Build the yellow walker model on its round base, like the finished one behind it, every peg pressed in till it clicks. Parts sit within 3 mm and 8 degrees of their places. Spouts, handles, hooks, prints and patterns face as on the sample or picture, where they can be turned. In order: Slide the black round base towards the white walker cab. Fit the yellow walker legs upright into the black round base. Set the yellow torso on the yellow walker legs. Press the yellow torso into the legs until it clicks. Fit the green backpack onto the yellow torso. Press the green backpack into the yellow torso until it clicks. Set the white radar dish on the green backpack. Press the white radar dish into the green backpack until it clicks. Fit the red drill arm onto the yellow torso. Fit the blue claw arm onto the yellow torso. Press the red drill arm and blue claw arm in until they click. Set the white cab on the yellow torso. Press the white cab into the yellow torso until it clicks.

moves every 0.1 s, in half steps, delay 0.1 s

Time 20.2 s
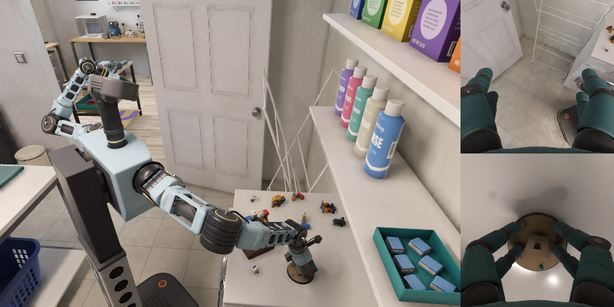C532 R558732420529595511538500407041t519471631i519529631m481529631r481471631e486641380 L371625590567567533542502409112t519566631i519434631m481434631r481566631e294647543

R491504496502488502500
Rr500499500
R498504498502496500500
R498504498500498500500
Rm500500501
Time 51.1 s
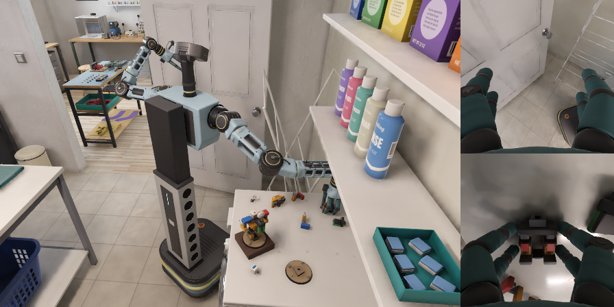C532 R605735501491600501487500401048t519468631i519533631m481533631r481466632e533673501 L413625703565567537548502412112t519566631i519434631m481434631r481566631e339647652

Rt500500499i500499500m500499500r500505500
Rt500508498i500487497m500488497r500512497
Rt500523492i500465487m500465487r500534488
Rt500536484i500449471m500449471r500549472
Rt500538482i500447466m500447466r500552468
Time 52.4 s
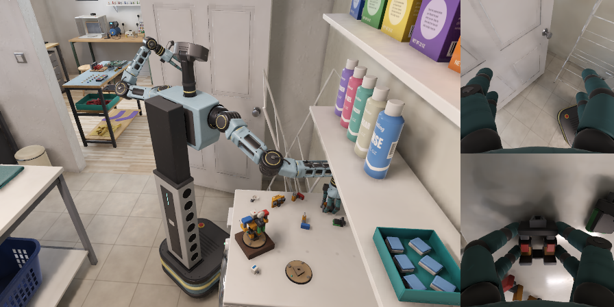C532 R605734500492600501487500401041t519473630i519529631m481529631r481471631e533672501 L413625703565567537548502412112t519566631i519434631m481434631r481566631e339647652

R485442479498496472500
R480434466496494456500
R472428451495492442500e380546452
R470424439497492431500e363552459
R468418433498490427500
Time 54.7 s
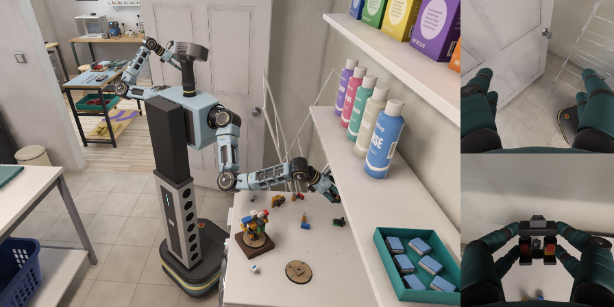C532 R599691474580560507507502400040t519473630i519529631m481529631r481471631e492691495 L412625703565566537548502412112t519566631i519434631m481434631r481566631e339647652

hold
hold
B498500500
B491500500
B482500500
B472500500
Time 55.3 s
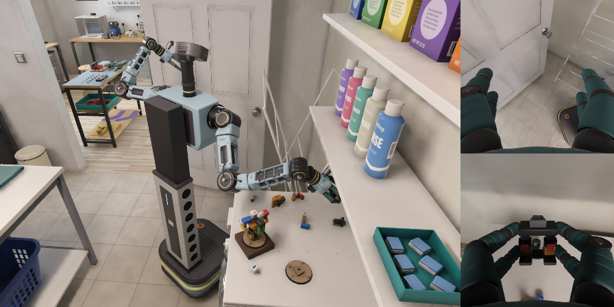C532 R599691474579560507507502400040t519473630i519529631m481529631r481471631e491691494 L412625702565567537548502412112t519566631i519434631m481434631r481566631e338647651

B463500500
B454500500
B447500500
B442500500
B438500499
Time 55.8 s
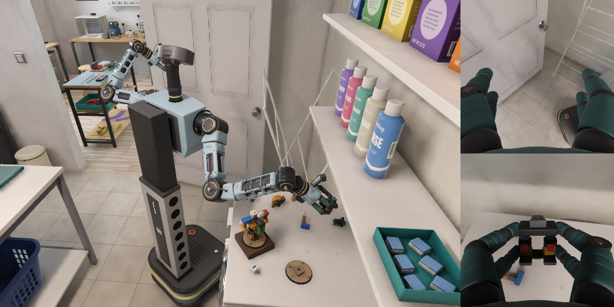C532 R583691457580560507507502400040t519473630i519529631m481529631r481471631e477691479 L396625685565567537548502412112t519566631i519434631m481434631r481566631e324647636

B435500499
B434500500
B434500500
Rt500536484i500447465m500447465 B436500500
B439500500
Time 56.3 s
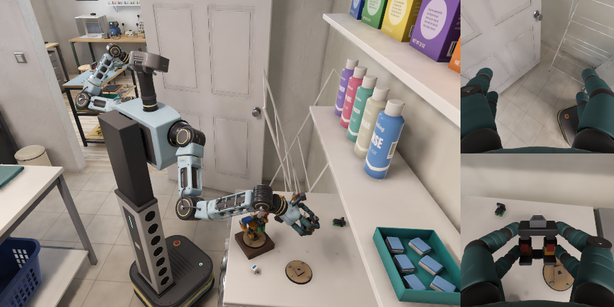C532 R559691432580560507507502400040t519473630i519529631m481529631r481471631e454691455 L372625660565566537548502412112t519566631i519434631m481434631r481566631e301647612

B443500500
B449500500
B457500500
B465500500
R505500505 B474500499
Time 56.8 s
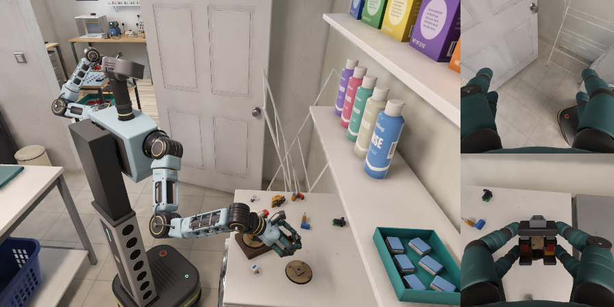C532 R541691412580560508507503400040t519472630i519529631m481529631r481471631e435691434 L354625640565566537548502412112t519566631i519434631m481434631r481566631e282647591

B483500500
hold
hold
hold
hold
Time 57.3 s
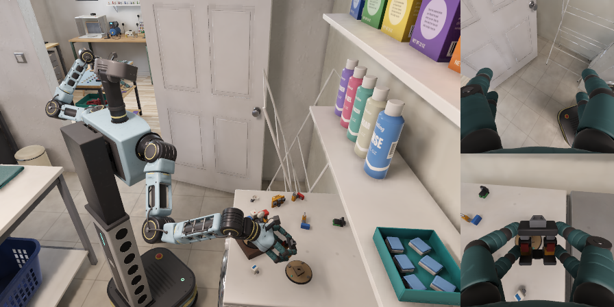C532 R537691408580560507507502400040t519472630i519529631m481529631r481471631e429691428 L350625637565566537548502412112t519566631i519434631m481434631r481566631e277647586

hold
hold
R502506502501498496500
R510518508502496489500
R521538518503490477500
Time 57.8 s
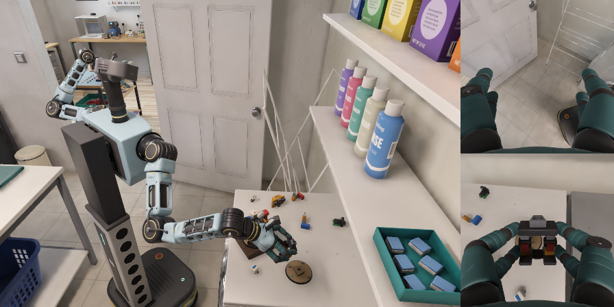C532 R537691408580560508508502400040t519472630i519529631m481529631r481471631e429691428 L350625636565566537548502412112t519566631i519434631m481434631r481566631e277647586

R531558526505484466500
R540578532508480453500
R547592536508476447500
R552602537509476442500
R549606536507478443500
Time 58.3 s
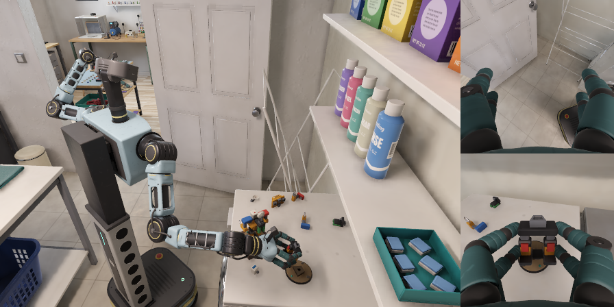C532 R544703414591537521521503402040t519472630i519529631m481529631r481471631e430700438 L350625637565566537548502412112t519566631i519434631m481434631r481566631e277647586

R542604531505484452500
R532596525504488462500
R521576518503494477500
R510554510501496487500
R503530503
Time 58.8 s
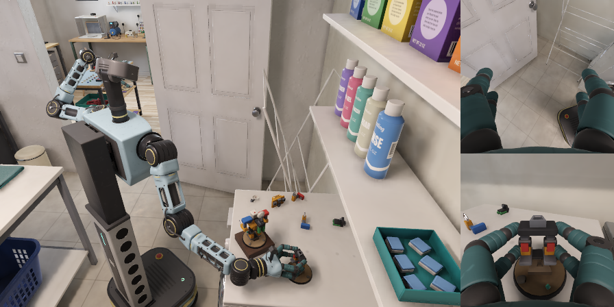C532 R552721419595510531531500405040t519472630i519529631m481529631r481471631e441706450 L350625637565566537548502412112t519566631i519434631m481434631r481566631e277647586

R500514502
hold
hold
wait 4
R500500498
hold
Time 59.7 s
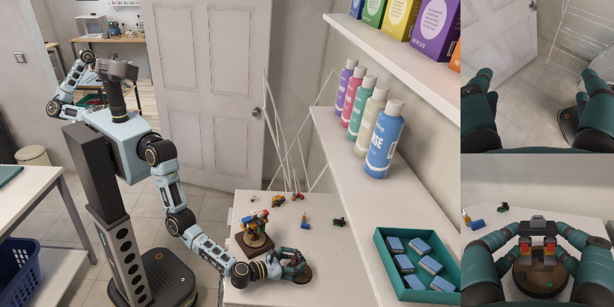C532 R552724419595509531532499405040t519472630i519529631m481529631r481471631e443706451 L350625637565566537548502412112t519566631i519434631m481434631r481566631e277647586

hold
R500498498
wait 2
R500502498
R503504495498502500500
R505508495498504500500
R505512493
R503514495
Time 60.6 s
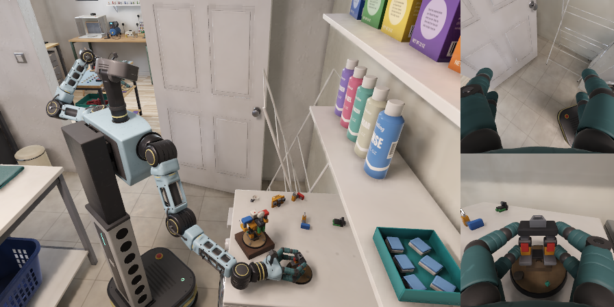C532 R552724419595509531531499405040t519472630i519529631m481529631r481471631e443706451 L350625637565566537548502412112t519566631i519434631m481434631r481566631e277647586

R502514498
R500512500
R500510500
hold
hold
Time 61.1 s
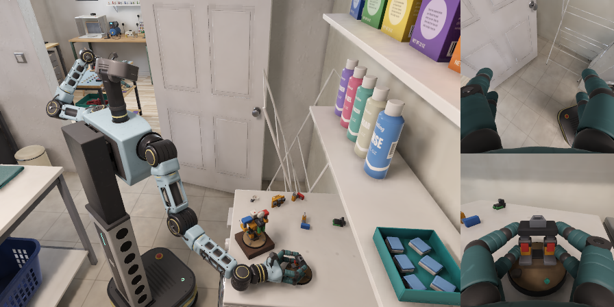C532 R553727418595509530530498405040t519472630i519529631m481529631r481471631e444706451 L350625637565566537548502412112t519566631i519434631m481434631r481566631e277647586

hold
Rt500535485m500447464
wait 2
R500502500
R500506500
R500510500
R500514500
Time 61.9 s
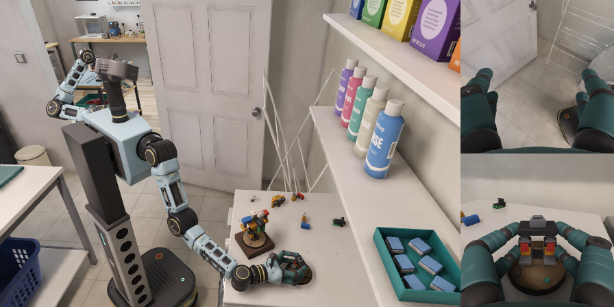C532 R553727418595509530530498405040t519472630i519529631m481529631r481471631e445705451 L350625637565566537548502412112t519566631i519434631m481434631r481566631e277647586

R500520500
R500526500
R502530500
R502536500t500536482i500448466m500448466r500551467
R502538500
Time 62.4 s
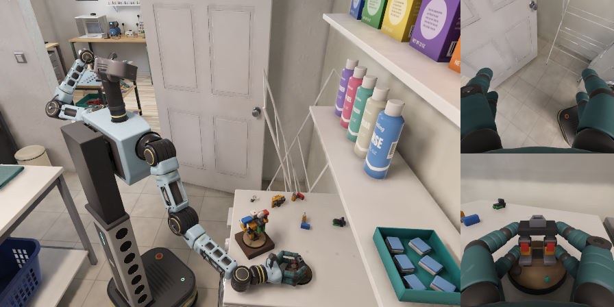C532 R552728418595507530530498405040t519472630i519529631m481529631r481471631e446705451 L349625637565566537548502412112t519566631i519434631m481434631r481566631e277647586

R502538500
R502540500
hold
hold
hold
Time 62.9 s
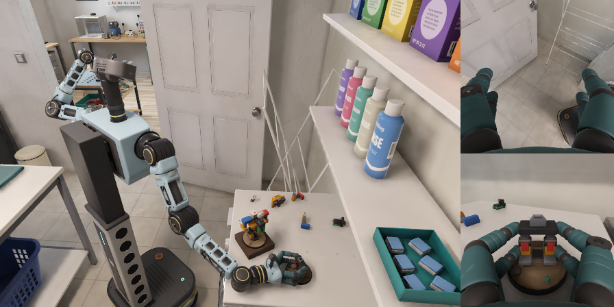C532 R553728418595507530530498405040t519473630i519529631m481529631r481471631e448704450 L349626637565566537548502412112t519566631i519434631m481434631r481566631e277647586

R502534500
R502528500
R502520500
R500510500499500504500
R500502500
R500494500
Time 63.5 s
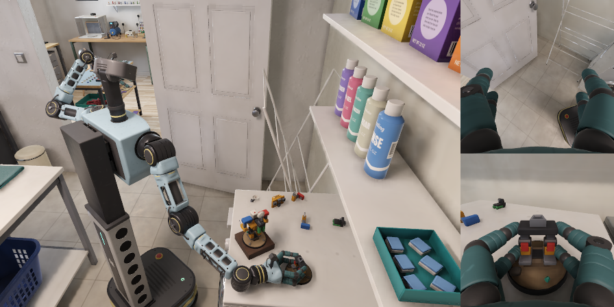C532 R553728418595508530530498405040t519473630i519529631m481529631r481471631e446705451 L349625637565566537548502412112t519566631i519434631m481434631r481566631e277647586

R500488500
R500484500
hold
R498490500
hold
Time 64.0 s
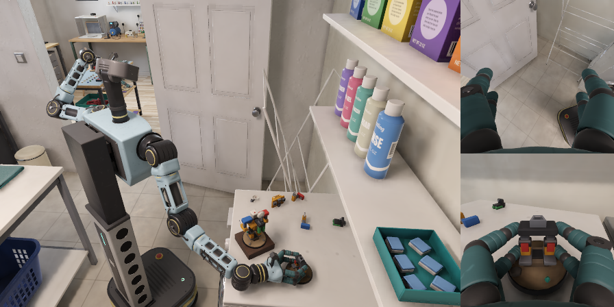C532 R553726418595509529530499405040t519473630i519529631m481529631r481471631e444706451 L351625636565567537548502412112t519566631i519434631m481434631r481566631e277647586

hold
hold
R500504500
R500506500
R498510500
R498510500
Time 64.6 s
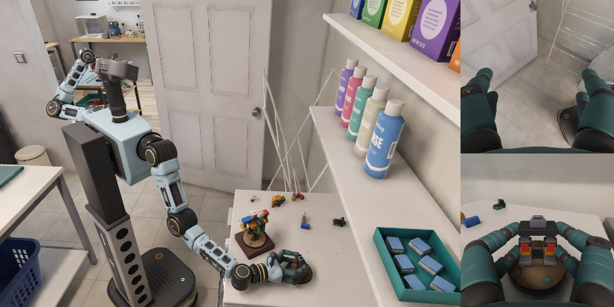C532 R553726418595509530530499405040t519473630i519529631m481529631r481471631e444706451 L350625637565566537548502412112t519566631i519434631m481434631r481566631e277647586

hold
R500504500
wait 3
Rt500520494i500469489m500469489r500530489
Rt500501500i500501500m500501500r500501500
Rt500498500i500502500m500502500r500498500
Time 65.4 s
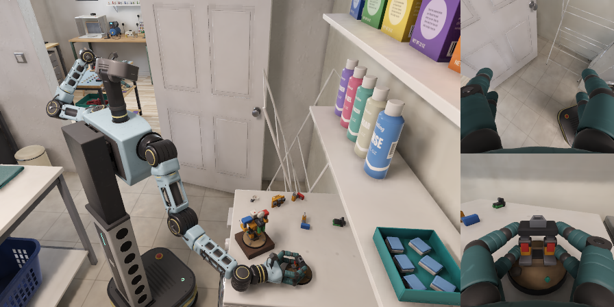C532 R553728418595509530530498405040t519473630i519529631m481529631r481471631e445706451 L350625637565566537548502412112t519566631i519434631m481434631r481566631e277647586

Rt500496500i500504500m500503500r500496500
Rt500491500i500507500m500507500r500491500
Rt500490501i500507500m500507500r500491500
Rt500494501i500505500m500505500r500494500
Ri500502500
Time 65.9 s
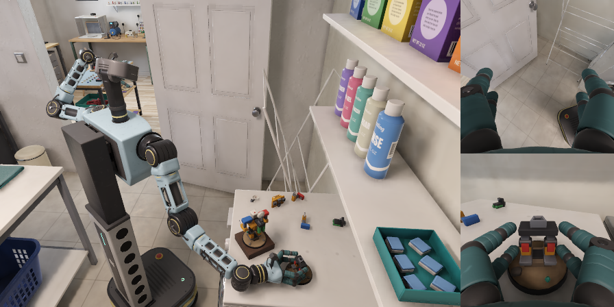C532 R553728418595509530530498405054t519466630i519536631m481535631r481465631e445706451 L350625637565566537548502412112t519566631i519434631m481434631r481566631e277647586

hold
hold
R485498495
R469496491
R454492486
R447490485
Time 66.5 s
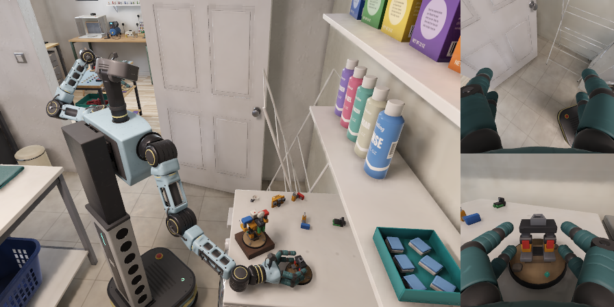C532 R550727417595509529530498405061t519462631i519539631m481539631r481461631e443706451 L350625637565567537548502412112t519566631i519434631m481434631r481566631e277647586

R460492487
R476496493
hold
hold
hold
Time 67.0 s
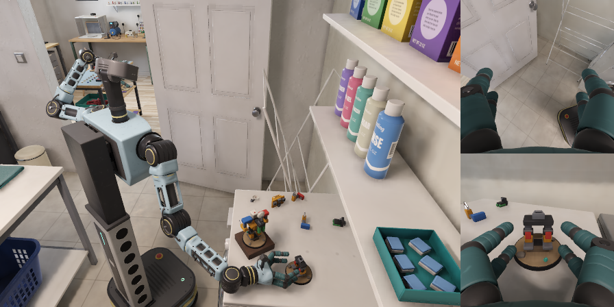C532 R544726415595509529530498405061t519462631i519539631m481539631r481461631e438707451 L350625637565566537548502412112t519566631i519434631m481434631r481566631e277647586

hold
R500490498496504499500t500494500i500506500m500506500r500494500
R500474498491508498500t500486500i500513500m500514500r500487500
R502444498480516494500
R503414497469522491500i500509500m500509500r500491500
R504388499460530487500
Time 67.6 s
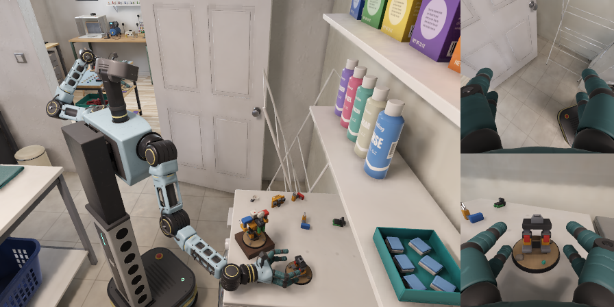C532 R544723415596510526526494404081t519450631i519548631m481548631r481452631e436708452 L350625637565566537548502412112t519566631i519434631m481434631r481566631e277647586

R504366499453536484500
R504352501453542482500
R503346505455546482500
R504346516460548485500e510516551
R502350528466550487500e545520588
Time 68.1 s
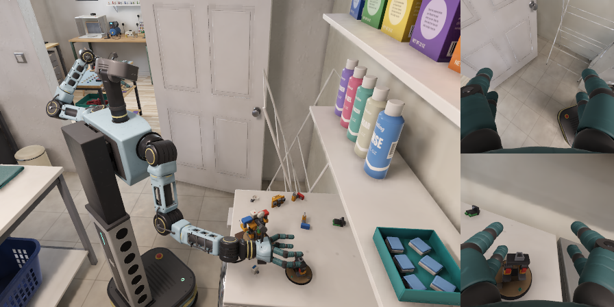C532 R545699414600506500502465406088t519448631i519552631m481552631r481448631e429711457 L350625637565566537548502412112t519566631i519434631m481434631r481566631e277647586

R502362547481550496500e584516635
R500384564495552507500
R498412580513554520500
R495438594527554529500
R493462604537554535500
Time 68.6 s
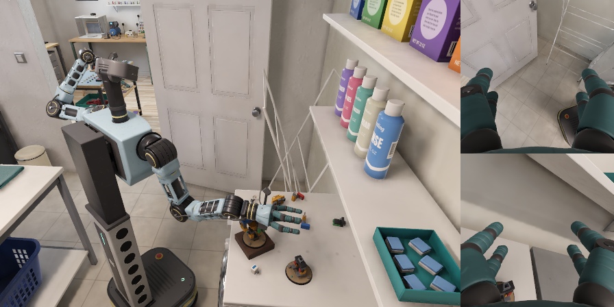C532 R546674423595504468473453416088t519448631i519552631m481552631r481448631e444712482 L350625637565566537548502412112t519566631i519434631m481434631r481566631e277647586

R493480614544552539500e574388696
R495500622548550540500e546380674
R498516628550548538500e525382644
R503536629551546535500e510392615
R505550630553544535500e505410583
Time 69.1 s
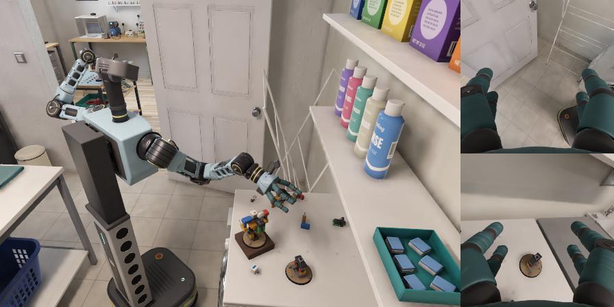C532 R545671444574537444453468417088t519448631i519552631m481552631r481448631e458694518 L350625637565567537548502412112t519566631i519434631m481434631r481566631e277647586

R509566627555540533500e509440547
R508578623554538531500e513454528
R508586617556538528500e517460519
R509592613556536528500
R509596613556536528500
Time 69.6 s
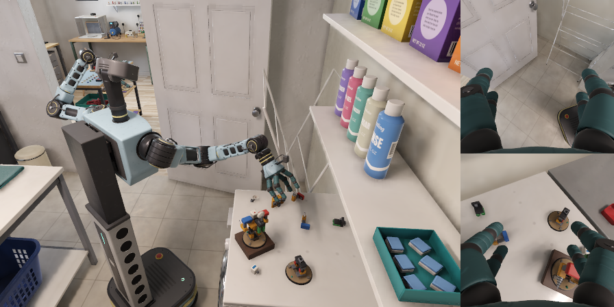C532 R546685469548570447436486424088t519448631i519552631m481552631r481448631e459681529 L350625637565566537548502412112t519566631i519434631m481434631r481566631e277647586

R511598610554534529500
R511600610554534529500
R510598608552532529500
R511592600549530526500
R508584588544526523500
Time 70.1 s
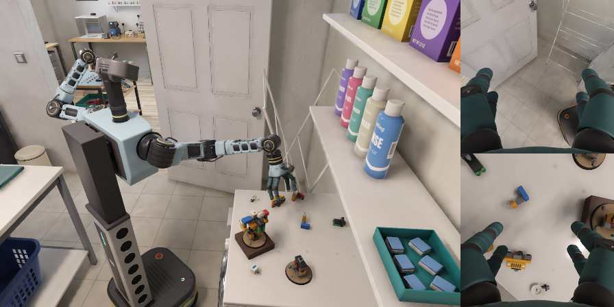C532 R548704491522592467421497438088t519448631i519552631m481552631r481448631e465673530 L350625637565566537548502412112t519566631i519434631m481434631r481566631e277647585

R507566568535520519500
R505546548527514512500
R502526526
hold
hold
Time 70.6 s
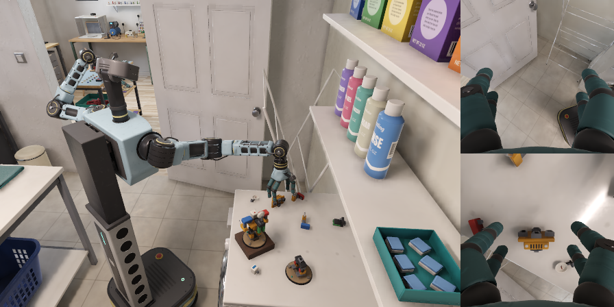C532 R549717505507599486414499449088t519448631i519552631m481552631r481448631e470669528 L350625637565567537548502412112t519566631i519434631m481434631r481566631e277647585

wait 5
R501500496
hold
hold
hold
R499510496
R497522497
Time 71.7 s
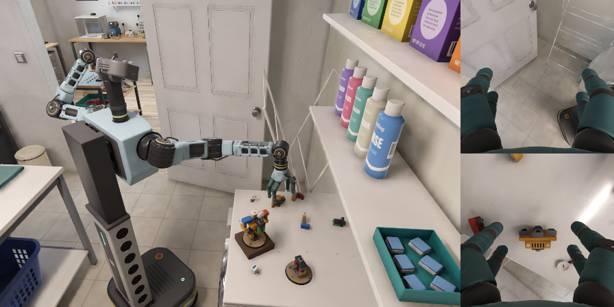C532 R549718506507599488414500450088t519448631i519552631m481552631r481448631e470669527 L350625637565567537548502412112t519566631i519434631m481434631r481566631e277647585

R497536497
R500546498
R501548496
R501546494
R501536494
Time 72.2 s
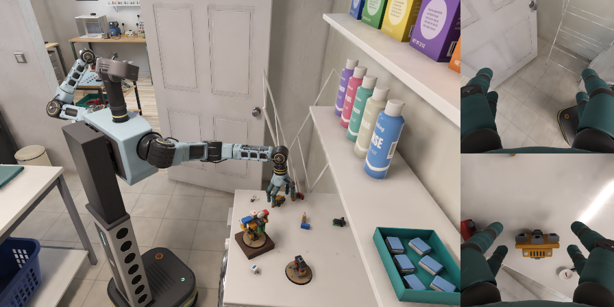C532 R549725505507599488414500450088t519448631i519552631m481552631r481448631e470672526 L350625637565567537548502412112t519566631i519434631m481434631r481566631e277647585

R501526496
R499516496
R500508498
hold
hold
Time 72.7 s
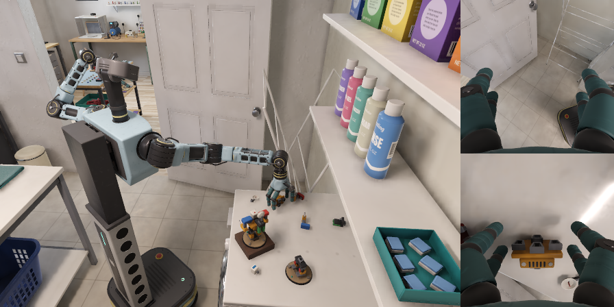C532 R549729505507599488414500450088t519448631i519552631m481552631r481448631e470674525 L350625637565567537548502412112t519566631i519434631m481434631r481566631e277647585

R500500498
hold
Rm500492500r500508500
Rm500478501r500522501
Rm500480502r500519502
Rm500481500r500519500
Rm500479498r500520499
Rm500478498r500522498
